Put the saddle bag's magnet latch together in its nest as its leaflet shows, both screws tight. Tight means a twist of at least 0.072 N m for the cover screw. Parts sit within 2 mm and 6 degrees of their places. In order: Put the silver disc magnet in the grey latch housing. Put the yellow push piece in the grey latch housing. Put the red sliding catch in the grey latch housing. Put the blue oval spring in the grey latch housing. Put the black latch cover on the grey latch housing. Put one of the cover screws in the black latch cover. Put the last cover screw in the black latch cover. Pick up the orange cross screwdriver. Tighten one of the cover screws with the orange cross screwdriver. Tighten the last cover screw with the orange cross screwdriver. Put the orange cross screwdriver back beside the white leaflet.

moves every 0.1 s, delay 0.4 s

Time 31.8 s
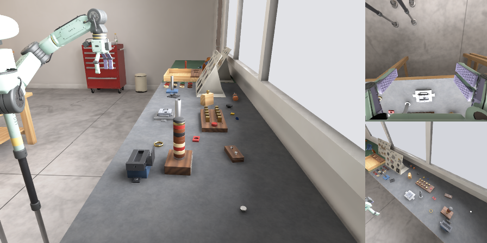C521 R403552551500600500511500599120e323532553

hold
B503500502
B511499506
B522498511
B534497517
B544497523
B552497527
B559496531
B563496533
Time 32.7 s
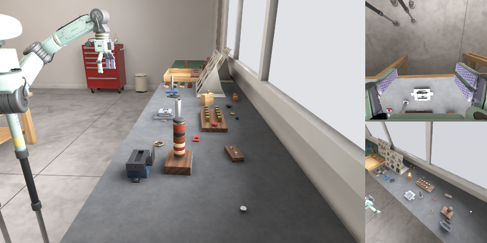C521 R407551552500600500509500600120e326532553

B565496534
B566496534
B567496535
B563496533
B557496530
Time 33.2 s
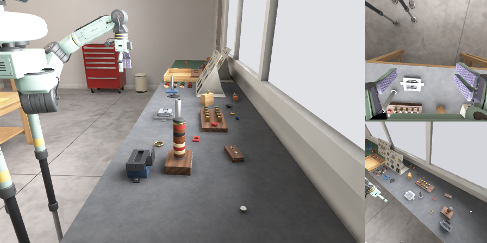C521 R428552562500600500498500600120e346532553

B551497527
B542497522
B533498517
B522498512
B511499506
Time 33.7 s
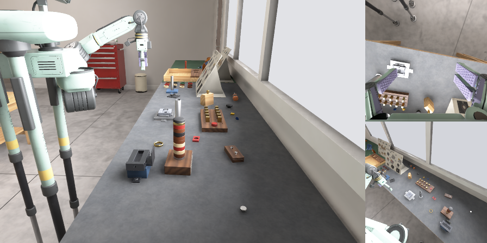C521 R450552575500600500485500599120e370532557

hold
hold
hold
hold
R501500497500500500460
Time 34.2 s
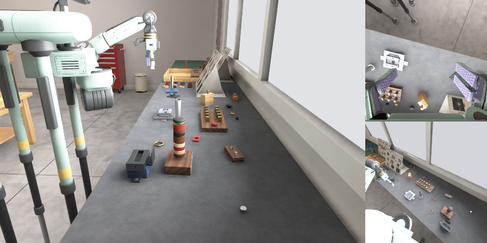C521 R458552581500600500481500598120e381532559

R506501484500500500460e498491495
R513503467500500500460e501488495
R519504451500500500460e506494500
R522505444500500500460
R523505441499500500460
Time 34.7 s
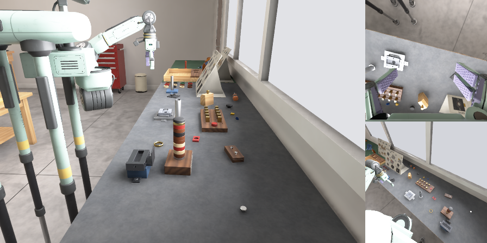C521 R458552580500600500481500598118e381532559

R524505438499500500460e525497508
R524505439499499500460e531498509
R524506439499499500464e538499510
R524505439e545500510
R524505438e551501509
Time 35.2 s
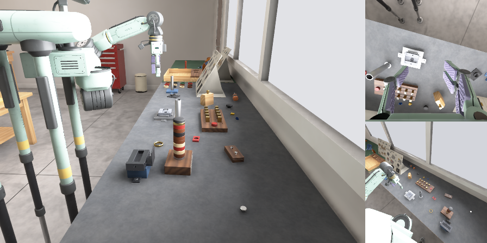C521 R469554552500600501480499598076e385527559

R524505440e555499504
R524505438e558495498
R524505438e555487490
R524505438499499499500e558489486
R524505438e566497483
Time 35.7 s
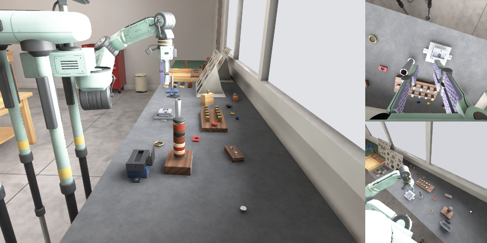C521 R482557520499600501479499598036e406526563

R524505439e568503478
R525505439e570507472
R524505439e562502466
R525505438e561505460
R524505439499499499500e554505456
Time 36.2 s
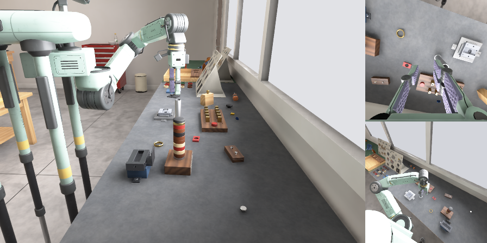C521 R495560487500600501478499598036e438521558

R524506439e548505452
R524505439e545509449
R524505439
R524506439
R525505438499499499500
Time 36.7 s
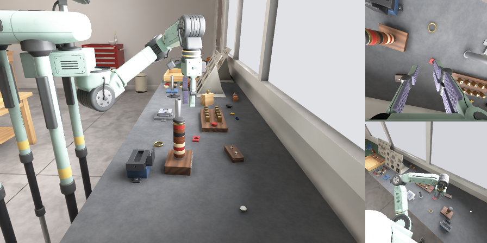C521 R508563455499600501478499597036e472523538

R525505438e520500440
R525506439e515501438
R524505439e512505436
R525505438e508508433
R524506439e502509432
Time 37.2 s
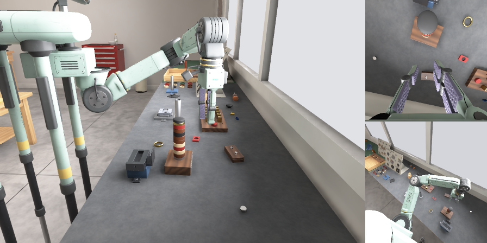C521 R521565423499600500477499597036e492525509

R524510439e497514428
R523515443500499498500e491517427
R520529451e489521439
R515540463e492524458
R510541480e500521483
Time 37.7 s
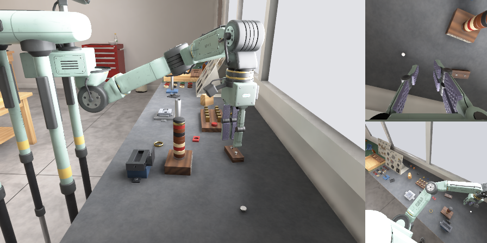C521 R534568390499600500477499597036e497528473

R505535493499500499500e506516501
R502519500
hold
hold
hold
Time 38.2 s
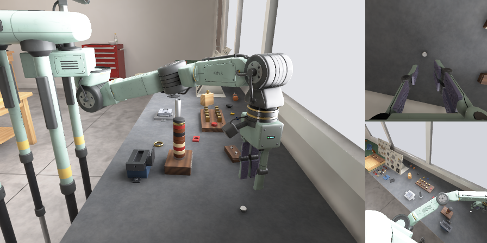C521 R541585371500600501476499597036e494539445

hold
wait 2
R496512498500500500491
R492523496
R492527496
R494523497
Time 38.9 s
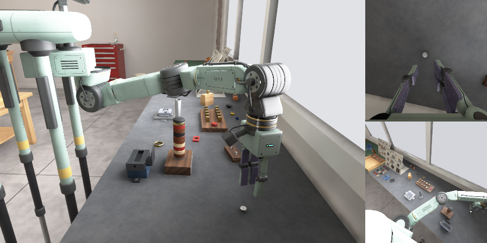C521 R542588371500600500476500597036e495541447

R497513498
R499505500
R500500500
hold
R500500500
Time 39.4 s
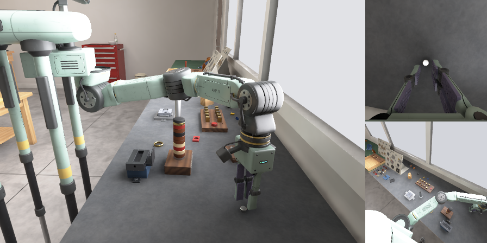C521 R539598369500600500476500597027e497546449

R500502500
R500505500
R500506500
R500506500
R500506500
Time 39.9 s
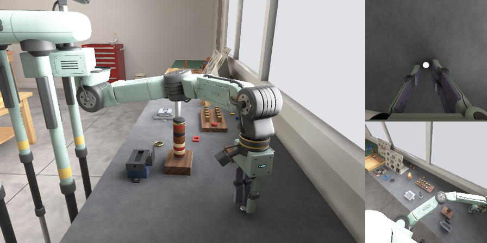C521 R538599369500600500476500597027e497547449

R500506500e500500500
R501506500e500500499
R500500500e501502499
hold
hold
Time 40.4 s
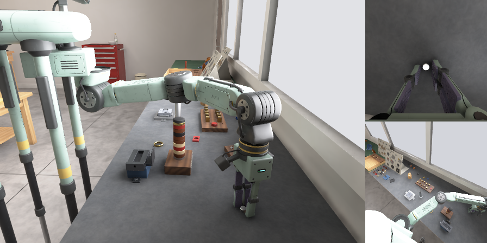C521 R538602369500600500476500597027e498548450

hold
hold
hold
R500498500
R500497500499499500486
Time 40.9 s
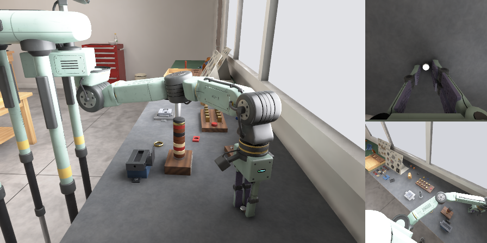C521 R538602369500600500476500597027e498548450

hold
R500499499500500500500
hold
R500500500
hold
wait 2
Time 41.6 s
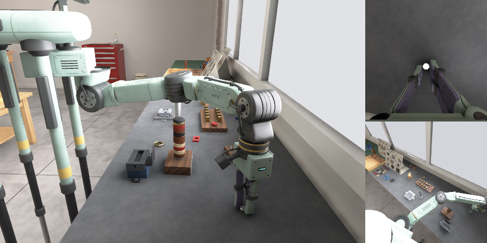C521 R538601369500600499475501597015e498548450

R500483500
R500464500500499500500
R499446500500497500500
R499440500500494500500e485471484
R499437503500492500500e483469484
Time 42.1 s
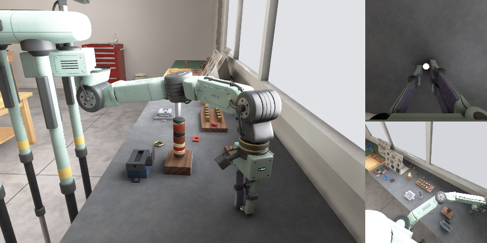C521 R538601369500600500475500597015e498548450

R497438509500490500500e485471490
R492445523500489500500e496471514
R487457537501489500500e506475539
R484473551501489500500e513480563
R481489558500490501500e513485575
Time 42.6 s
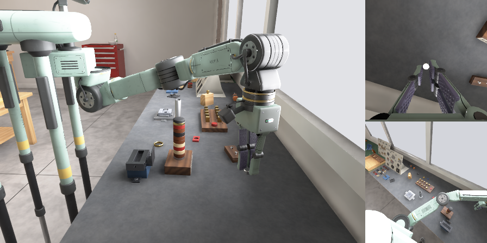C521 R538571370500600499466501594015e492536444

R479498562500490501500e508489577
R479500562500490501500e501492572
R479501561501489502500e494494567
R479501561501489502500e489495564
R479501562500490502500e485497563
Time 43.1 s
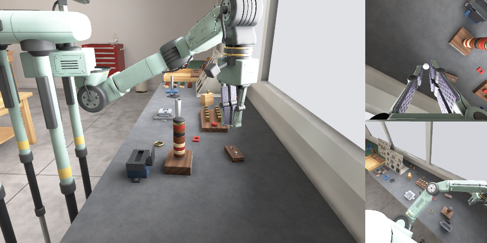C521 R530555394501600499448501585015e494523468

R478501563500490502500e480499562
R479501562501489501500e476501558
R479501561501489501500e473502555
R479500561501489502500e469504554
R478500563500489502500e465507552
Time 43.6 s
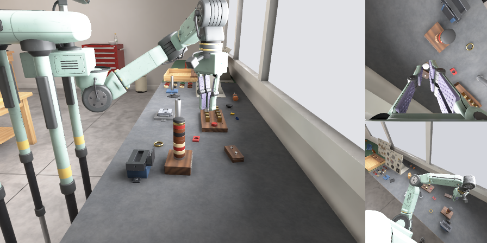C521 R518555427501600499432501574015e490520505

R479501561500490501500e463511549
R479501563501490501500e459512547
R479501561501490501500
R478501563501489501500
R478501563500489501500e446512536
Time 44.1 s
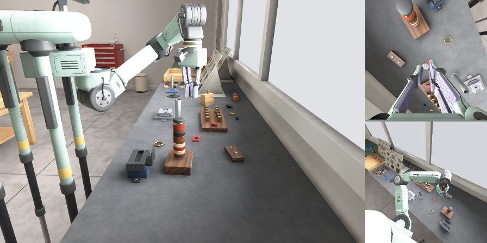C521 R507555459501600499419501559015e474521535

R478501562500489501500e437504530
R478500562501489501500e435502523
R478501563501489501500e433501516
R479501561500490501500e432496508
R479502561500490500500e435497503
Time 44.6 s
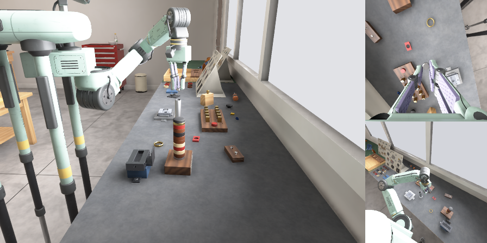C521 R495555492501600499409501542015e449529558

R479507560501489500500e439499499
R480517558501489500500e449508499
R485534546501490501500e456508497
R490549532501490500500e465511497
R494555517501492500500e477516501
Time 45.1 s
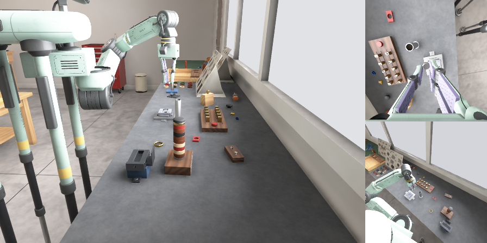C521 R484555524500600499403501524015e414529565

R497552506500495500500e489520504
R500541501
R500528499
R500513499
hold
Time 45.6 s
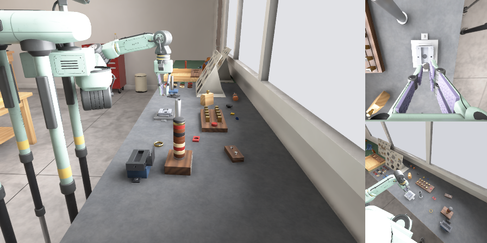C521 R477577542500600499400500507015e393535564

hold
R500500500
hold
hold
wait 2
R502508499501500500500
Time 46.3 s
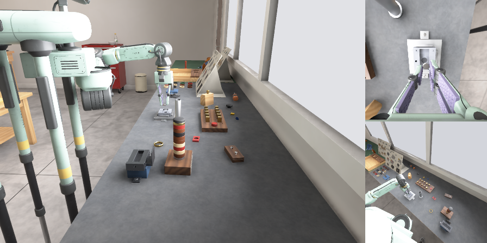C521 R477587542500600499400500505015e391540566

R504516498
R503513499
hold
hold
hold
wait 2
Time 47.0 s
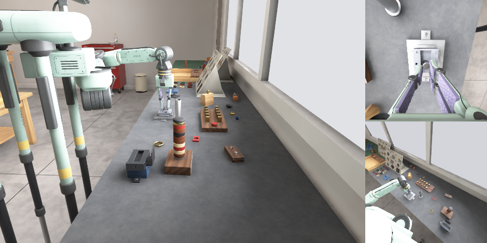C521 R478592542500600500400500505015e393542567

hold
R501503500
R501506500
R500506500
R500504500
R500502500
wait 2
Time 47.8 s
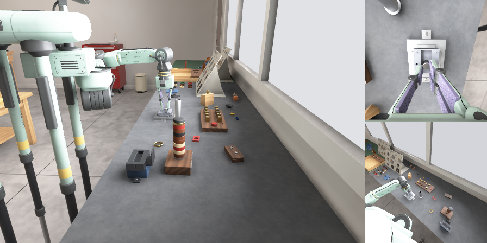C521 R479593542500600500400500505015e393543567

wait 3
R500500500500508500500
R500500500500515500500
R500500500500511500500e500502501
R500500500500504500500
hold
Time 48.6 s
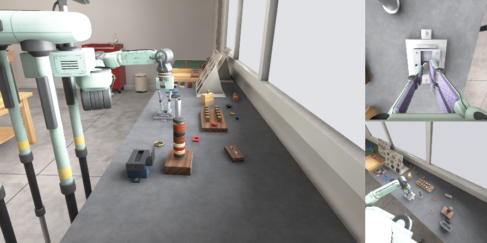C521 R479594542500600500400500505015e393543567

hold
R500500500499498500500
R500500499499497500500
R500500500499497500500
R500500500
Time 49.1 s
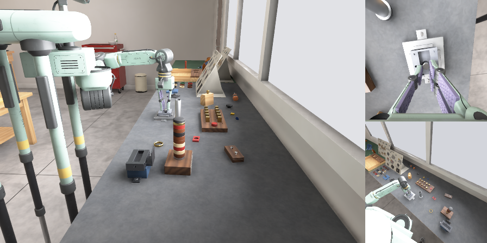C521 R479594542500600500402500520015e393545568

hold
hold
R500500500501501500500
R500500500501502499500
R500500500501502499500
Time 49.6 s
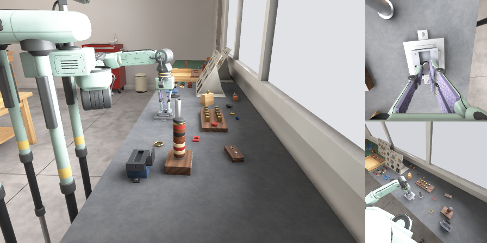C521 R479594542500600499401500516015e393545568

R500500500500501500500
hold
hold
R500500500500500500509
hold
hold
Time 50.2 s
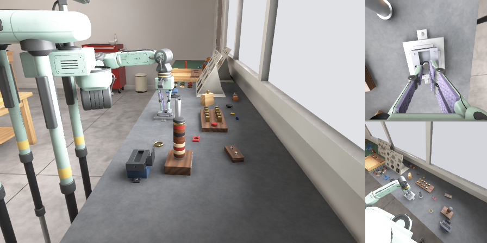C521 R479594542501600500402501519015e392545568

hold
hold
hold
hold
hold
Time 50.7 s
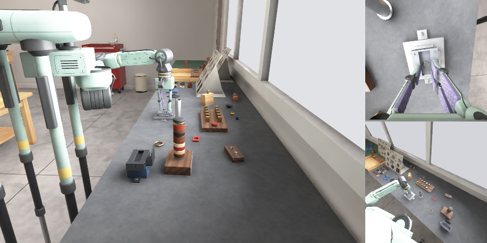C521 R479594542501600500402501519024e393545568

R493498499500493500520
R485497498500486500500
R482498497500489500500
R484500497
R490501498
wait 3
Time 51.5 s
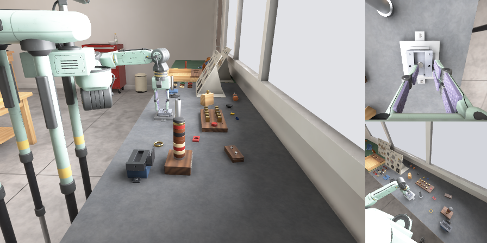C521 R474594541501600500400501505039e387544566

R500502500
R500504500
R500505500
R500505500
R500505500e500499499
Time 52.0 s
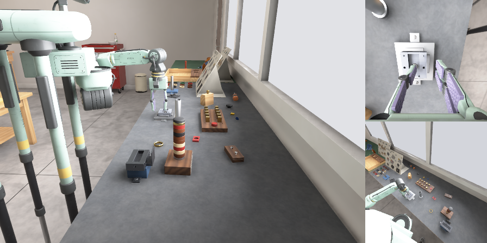C521 R471594540500600500400500505044e385545565

R500504500
R500500500
hold
hold
hold
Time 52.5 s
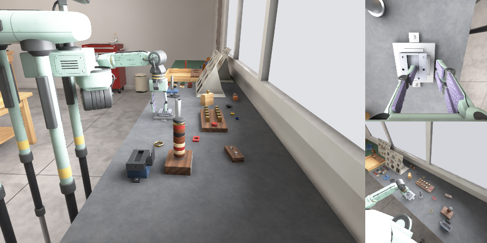C521 R471596540501600500400501505044e385545565

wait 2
R500486501500501500493
R501470501500504500500
R504460500500512500500
R508458500500522501500e513478498
R519460500500534501500e524475500
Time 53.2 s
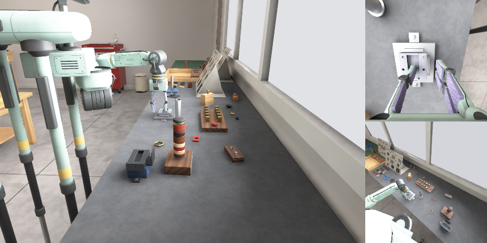C521 R471596540500600500400500505044e385545565

R530467500500542500500e538485505
R540478500500546500500e547494508
R545488501500546500500e547493505
R548494501501546500500e550498504
R548498500501545500500e551507504
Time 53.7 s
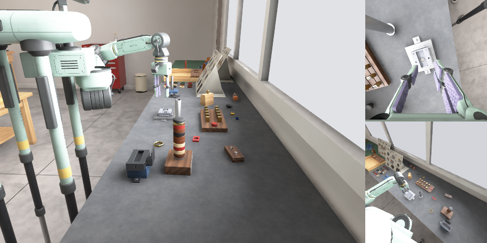C521 R477575540500600500410500543037e390536564

R548501500500545499500e547501499
R549501501500546499500e544497495
R548500501501546499500e545502494
R549501501501546499500e548507492
R548501500500545499500e543499488
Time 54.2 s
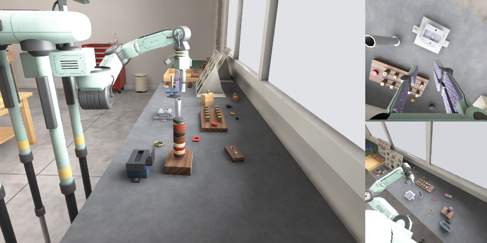C521 R501570541499600499473500596037e417535568

R548501500500546499500e540497485
R549500501501547499500e544500482
R549501501501546499500e544507481
R548503501501545499500e542508479
R547506501501546499500e540508476
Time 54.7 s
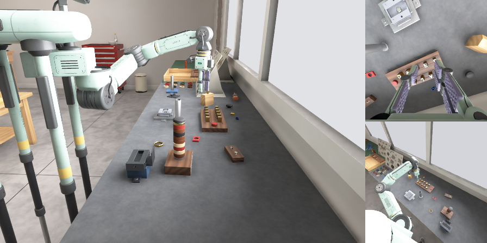C521 R527570542499600499554502584037e441535564

R545514501500546499500e538509475
R540523501500543499500e531512478
R528532501501537498500
R516537500501528498500
R507536501501516499500
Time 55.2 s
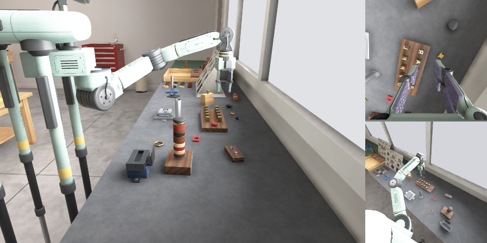C521 R552571542499600499599501514037e465538552

R503529500501507499500
R500517500
hold
hold
hold
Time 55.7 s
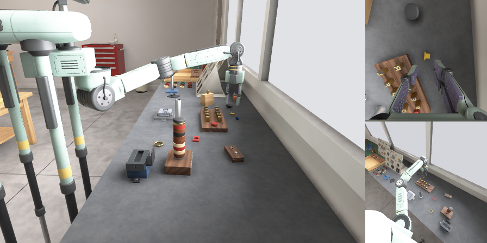C521 R563588543499600500593501464037e475546547

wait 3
R503512506499501500491
R506523511499503500500e502509500
R505527510
R503521505
R501513502
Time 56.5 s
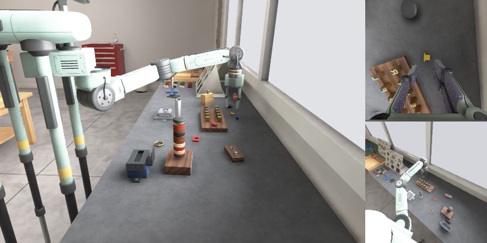C521 R563591543500600500593500463037e475549548

hold
hold
hold
R500500500500501500486
hold
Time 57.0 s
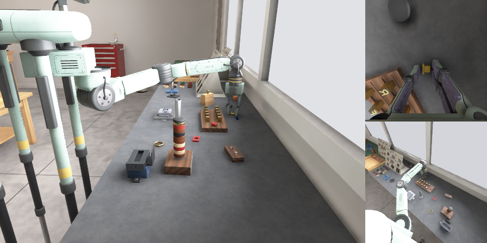C521 R565602546500600499592500461028e475554549

hold
hold
hold
hold
hold
R500482500501499500500
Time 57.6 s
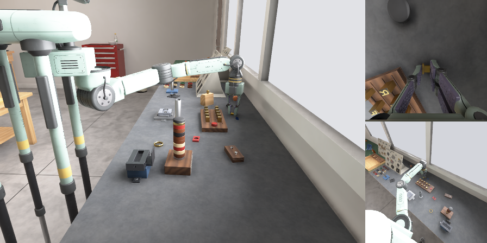C521 R565602546500600499592500460018e475554549

R499463500501497500500
R496447500500490500500e501471492
R489442500500481500500e497468495
R473446501500472500500e480472509
R457459502500467501500e464480522
R443476503499465501500e452486531
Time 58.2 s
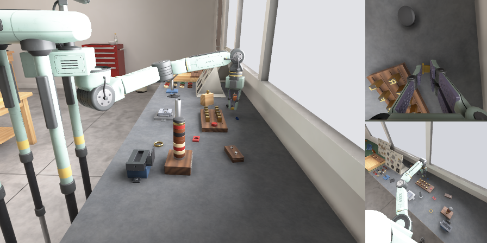C521 R564592546500600500593500463018e476551548

R437490502499464501500e444494533
R433498502499463501500e439498531
R433500502498464501500e439498525
R433501502498464501500e438496519
R433501502498463501500e436496514
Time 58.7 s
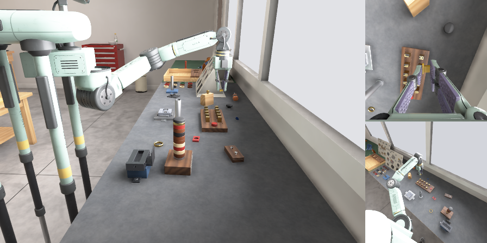C521 R544570547501600501598499518018e462537555

R433501501499463501500e435495508
R434503501499464502500e435497503
R436511502499464502500e435499498
R441521502499465501500e436504495
R457536501499471501500e450511496
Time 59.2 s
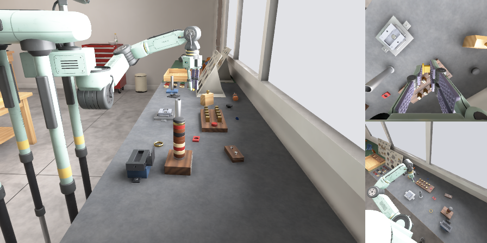C521 R509570547501600501566499576018e428535567

R474547500499479501500e467517499
R489543500499489501500e484518502
R496531500500496500500e493513502
R499515500500499500500
hold
